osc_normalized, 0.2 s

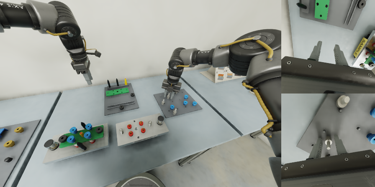R 610 -185 885, 0 0 -100, -38 -92 0, 34. L 570 300 1043, 0 0 -100, -96 -29 0, 36. Base. Head 1 43. Camera 133 2 1352, 73 1 -68, 2 -100 0

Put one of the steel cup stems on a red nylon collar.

[-0.004, -0.001, 0.003, 0.001, 0.004, -0.001, 0.99, 0.000, 0.000, 0.000, 0.000, 0.000, 0.000, 0.35, 0.000, 0.000, 0.000, 0.000, 0.000]
